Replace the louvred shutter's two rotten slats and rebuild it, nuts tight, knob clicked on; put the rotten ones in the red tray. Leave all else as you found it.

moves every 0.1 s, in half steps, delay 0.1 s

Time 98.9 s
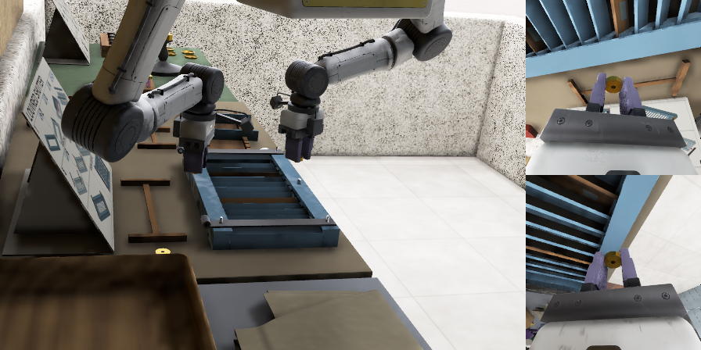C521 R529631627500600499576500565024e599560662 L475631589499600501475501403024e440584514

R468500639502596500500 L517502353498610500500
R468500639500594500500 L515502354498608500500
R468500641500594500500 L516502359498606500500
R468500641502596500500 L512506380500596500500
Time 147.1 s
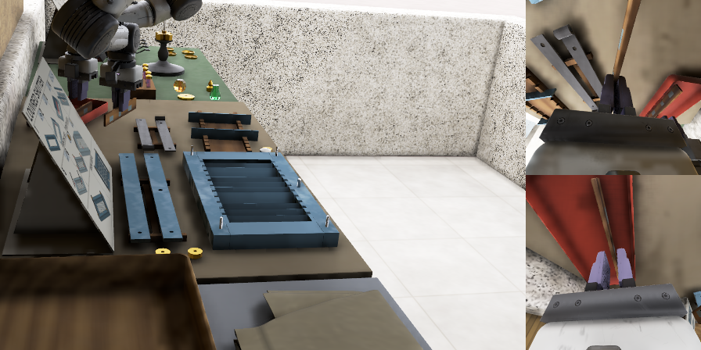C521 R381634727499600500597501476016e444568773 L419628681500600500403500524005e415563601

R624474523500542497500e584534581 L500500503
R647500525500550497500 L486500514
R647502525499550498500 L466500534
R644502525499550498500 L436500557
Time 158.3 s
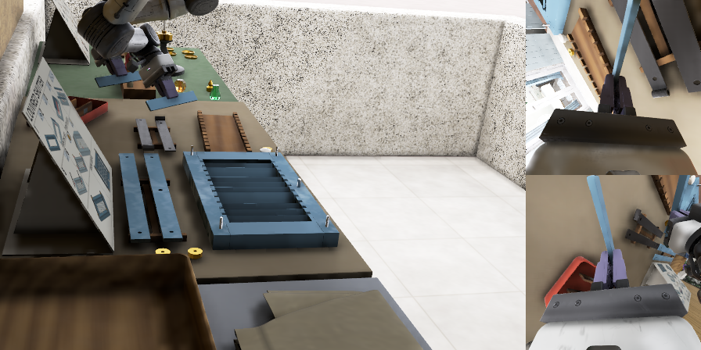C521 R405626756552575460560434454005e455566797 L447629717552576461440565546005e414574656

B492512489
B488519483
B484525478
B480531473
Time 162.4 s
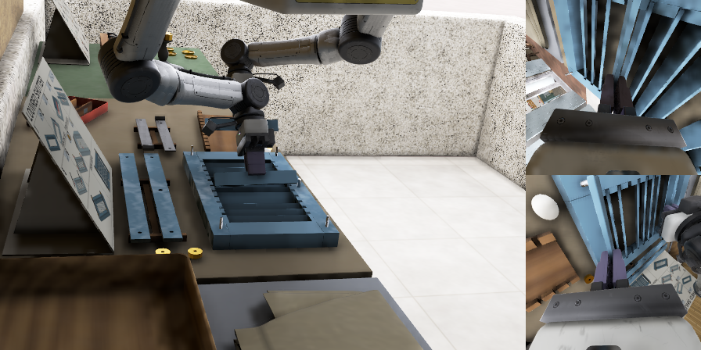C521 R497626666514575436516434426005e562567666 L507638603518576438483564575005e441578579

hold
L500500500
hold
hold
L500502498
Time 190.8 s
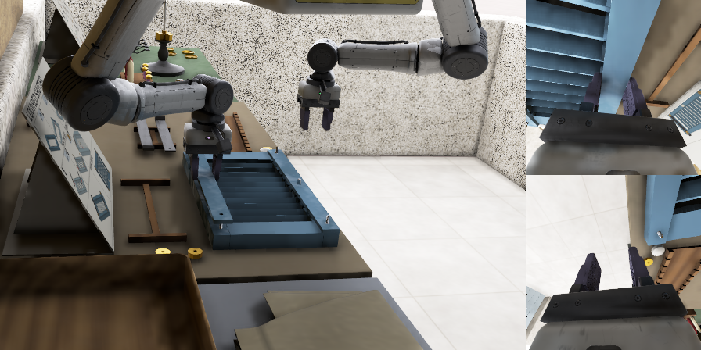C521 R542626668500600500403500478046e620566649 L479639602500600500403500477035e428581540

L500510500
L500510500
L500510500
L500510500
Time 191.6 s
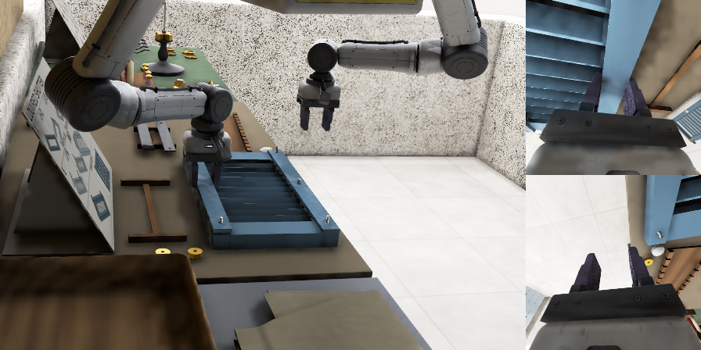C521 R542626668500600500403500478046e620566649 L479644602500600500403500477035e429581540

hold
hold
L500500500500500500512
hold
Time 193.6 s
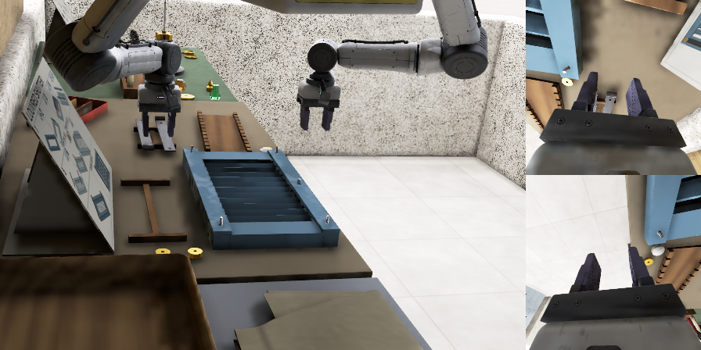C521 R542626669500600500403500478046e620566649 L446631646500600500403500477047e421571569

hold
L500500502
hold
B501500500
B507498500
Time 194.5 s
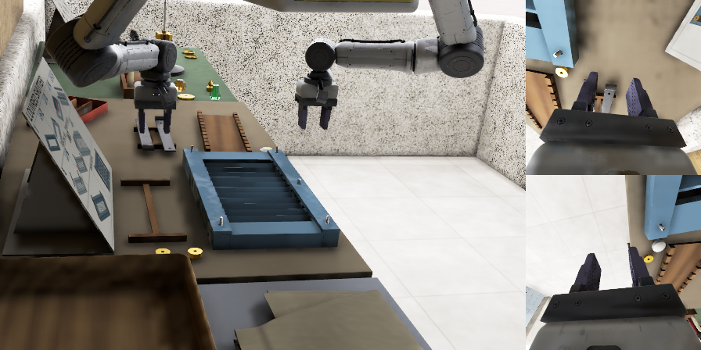C521 R541626674500600500403500477046e618566656 L444631653500600500403500477047e420570577

B560481502
B561479502
B560480502
B555482502
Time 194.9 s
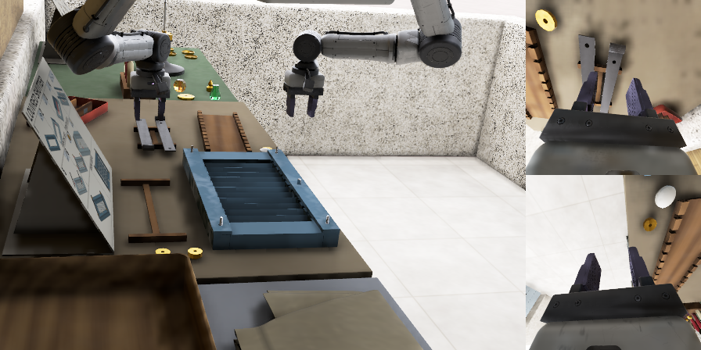C521 R533626703500600500403500477046e610566687 L437631680500600500403500477047e412571606

B546484502
L501500496500498500500 B535488501
B522493500
hold
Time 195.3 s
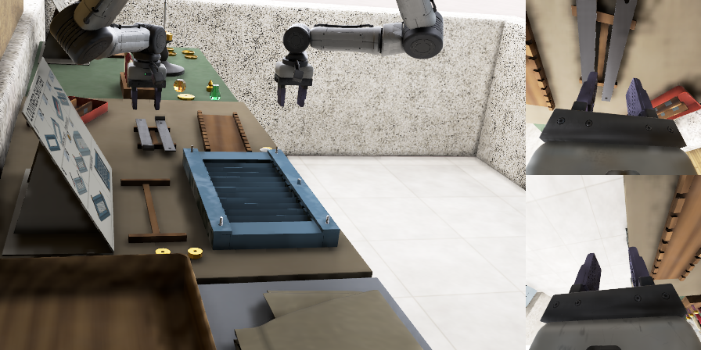C521 R529626720500600500403500477046e607566701 L432631698500600500403500476047e409571620

hold
hold
hold
hold
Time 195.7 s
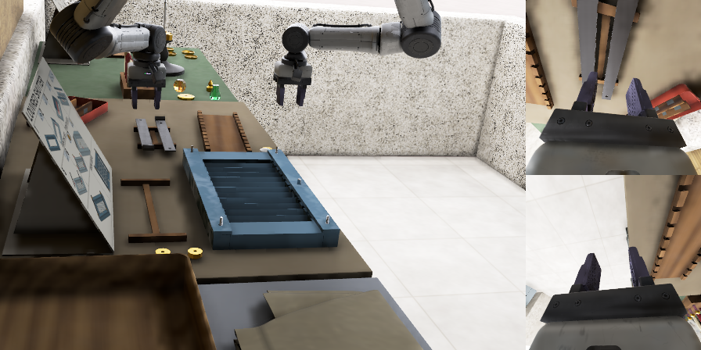C521 R528626721500600500403500477046e606566703 L432631699500600500403500475047e408571622

hold
hold
L501520496
L501540494
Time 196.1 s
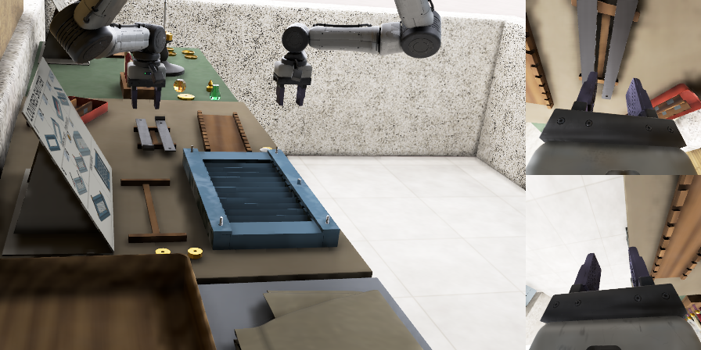C521 R528626722500600500403500477046e606566703 L432631699500600500403500475047e408571622

L502558490500502500500
L501560492
L501556494
L501546496
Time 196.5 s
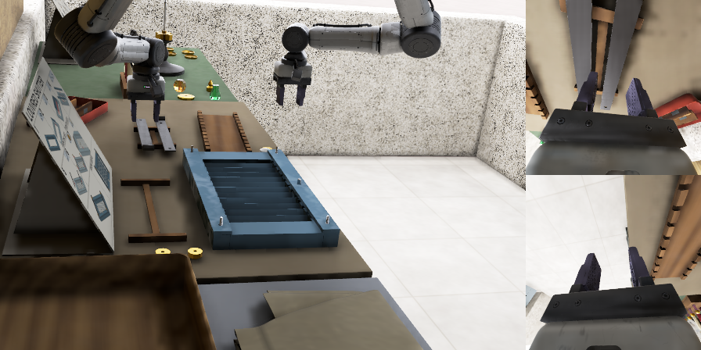C521 R528626722500600500403500477046e606566703 L432641698500600500403500476047e411573622

L500538498
L500530500
L500518500
hold
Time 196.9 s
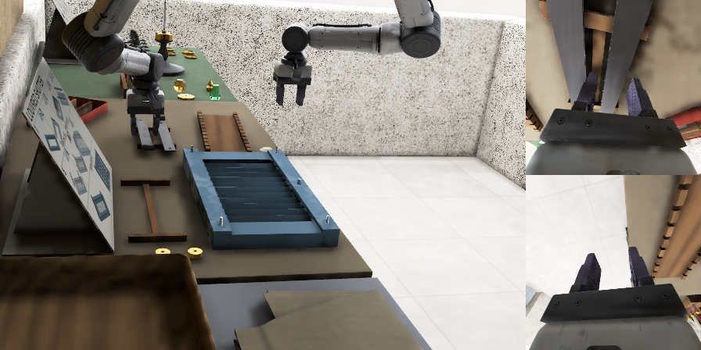C521 R528626722500600500403500477046e606566703 L432649697500600500403500476047e415575623

hold
L500500500500500500460
L500500500500500500460
L500500500500500500460
hold
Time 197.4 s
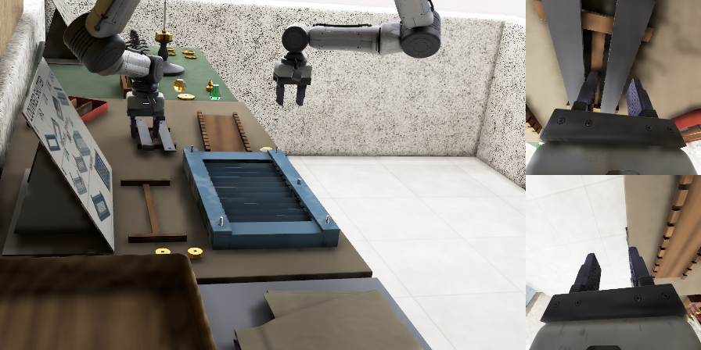C521 R528626722500600500403500477046e606566703 L432650697500600500403500476046e415575623

L500500500500500500463
hold
hold
hold
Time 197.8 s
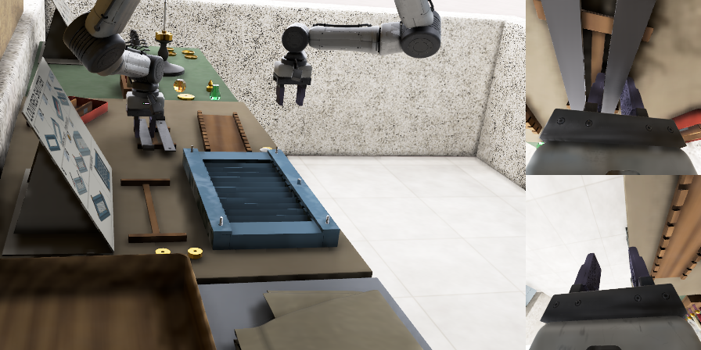C521 R528626722500600500403500477046e606566703 L432650697500600500403500476027e415575623

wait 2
L500486500
L500466500
L500436500
R494500499 L503416494500504500500
R477502494 L526420470498518500500e462482475
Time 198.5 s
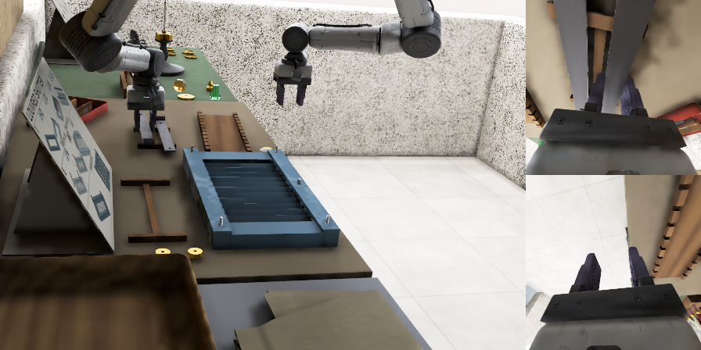C521 R528626722500600500403500477046e606566703 L432644697500600500403500476027e412574621

R452502487 L554438439498536500500
R420506479 L575466410500552500500
R395508473 L588488398500560500500
R378508469 L593500393498564500500
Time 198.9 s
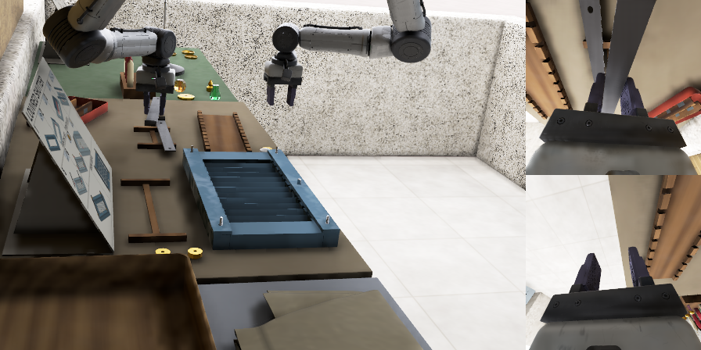C521 R519627720500600500403500477046e598571703 L441631686500600501400500499027e406572614

R372506468 L593500393498564500500
R372506468 L593502393498564500500
R372506466 L593502393500562500500e507508475
R372508466 L595500393500562500500e511510482
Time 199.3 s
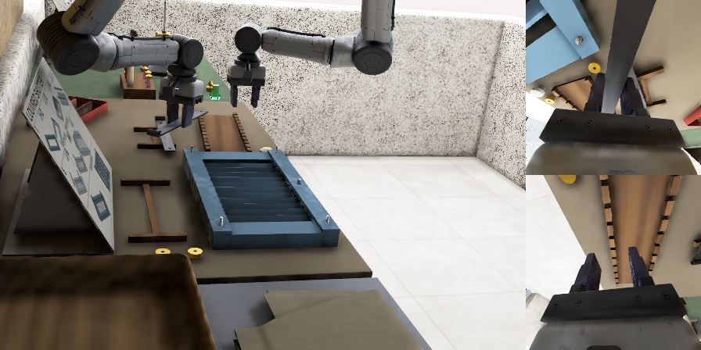C521 R493628713501600500403500477046e574580701 L460631664500600500410500543027e406574605

R372506468 L593498393500562500500e519514487
R372506468 L593500393498562500500
R376508467 L592500395498562500500
R389510472e393484482 L590500399498560500500
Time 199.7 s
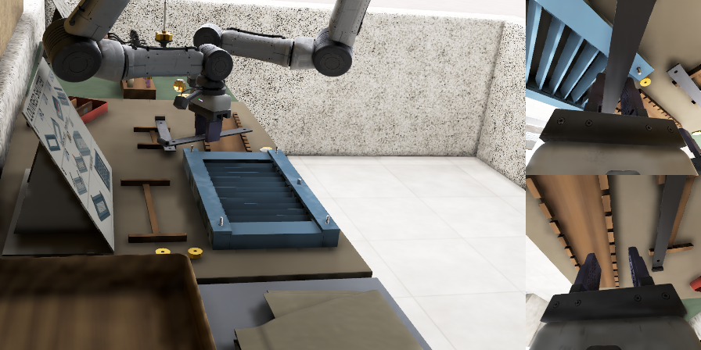C521 R464630706501600500403501477046e541582696 L482631639500600500441500581027e411578601

R409516477500498502500 L582498405500556498500
R437532486 L564498428500542498500
R459546488 L544498451500528500500
R483550495 L521500475498514500500
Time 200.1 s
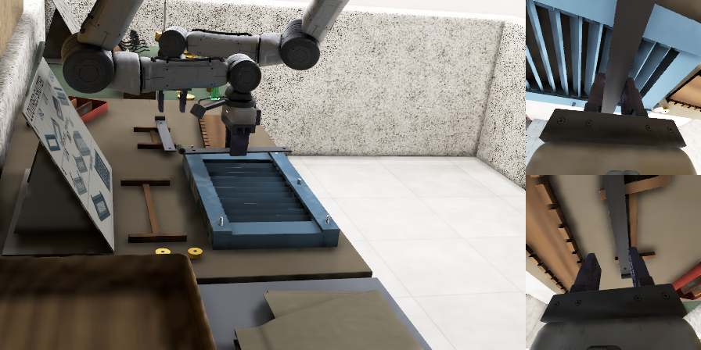C521 R447633702500600500403500476046e528579693 L496631623500600501471500596027e417582601

R496544499
R502528502
hold
hold
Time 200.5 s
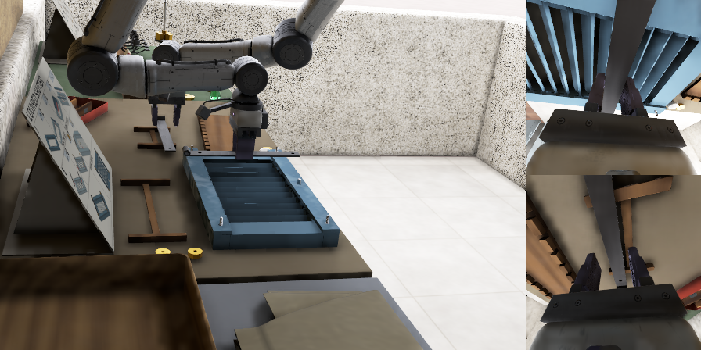C521 R445642701500600500403500476046e524578691 L498631620501600500477500597027e419582601

hold
R500500500
hold
R500500498
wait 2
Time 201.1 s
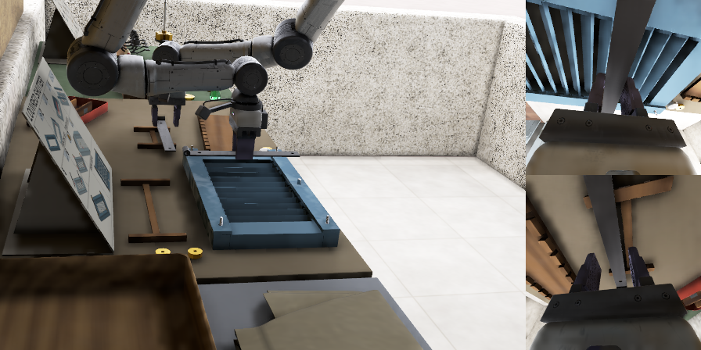C521 R445642701500600500403500476046e524579691 L498631620501600500477500597027e419582601

hold
R500518498
R501534496
R501540496
R498534498
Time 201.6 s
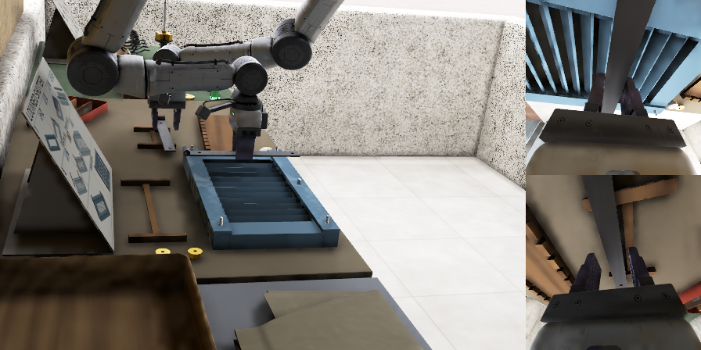C521 R445646700500600500403500476046e524579689 L498631620501600500477500597027e419582601

R500520502502502500500
hold
R500500500
R500500500500500500460
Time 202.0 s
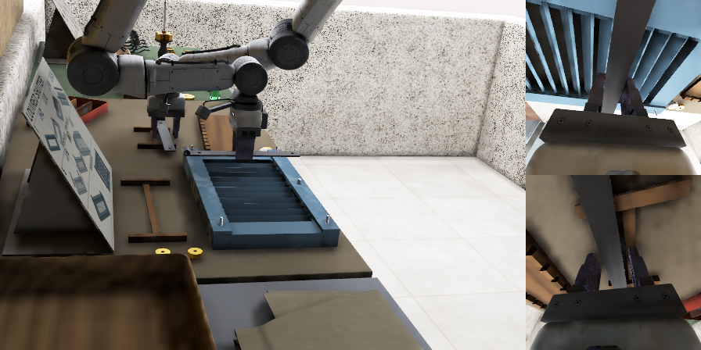C521 R445650700500600500403500477046e522578688 L498631620501600500477500597027e419582601

R500500500500500500460
R500500500500500500460
hold
R500500500500500500463
hold
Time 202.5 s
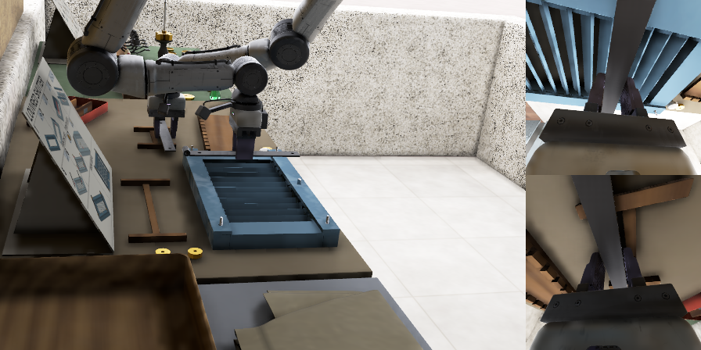C521 R445650700500600500403500477028e522578688 L498631620501600500477500597027e419582601

hold
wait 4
R500484500
R500466500
R498436500
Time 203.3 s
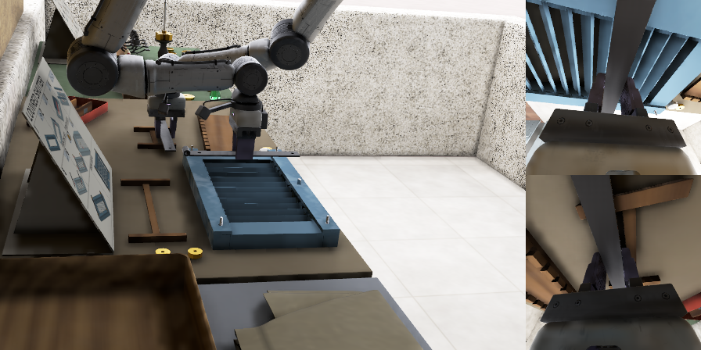C521 R445648700500600500403500477027e523579689 L498631620501600500477500597027e419582601

R503416505500494500500e523498529
R519418516500468500500e536492547
R541440530500438500500
R561470542500412500500
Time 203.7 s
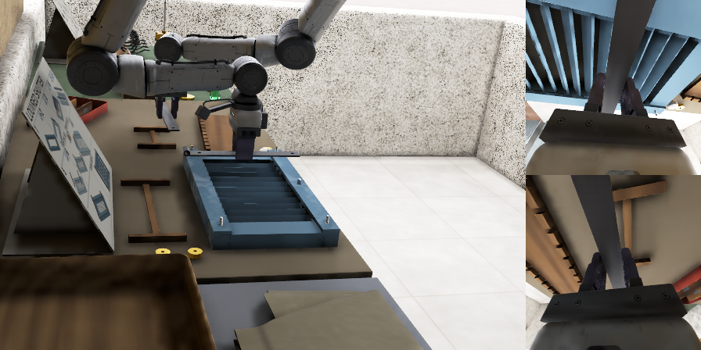C521 R447635701499600500405500468027e528578694 L498631620501600500477500597027e419582601

R571490548500396500500
R574500550500390498500 L500498500500500502500
R572500552500390498500
R570500549500396500500
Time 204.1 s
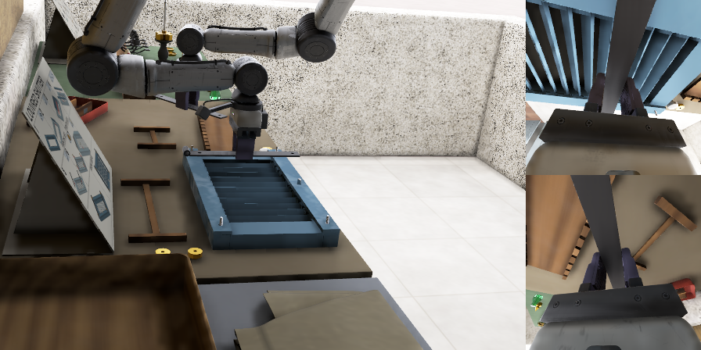C521 R460631710499600500447500415027e541575708 L498631620500600500477500597027e419582601

R565500544500404500500
R551498534500424500500e542466546
R532498524500448500500
R514498513500474500500
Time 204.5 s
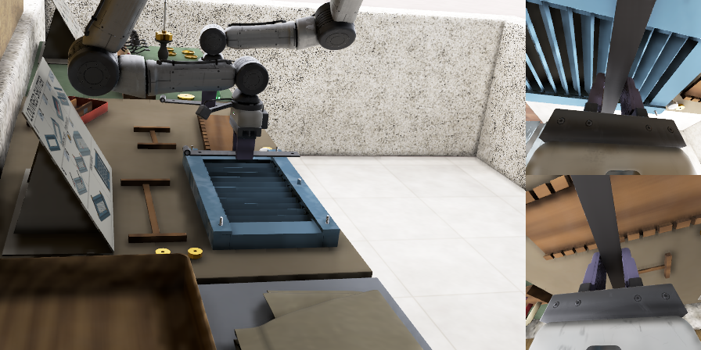C521 R473631719500600500512500401027e553568719 L498631620500600500477500597027e419582601

hold
hold
B499501500
B493502500
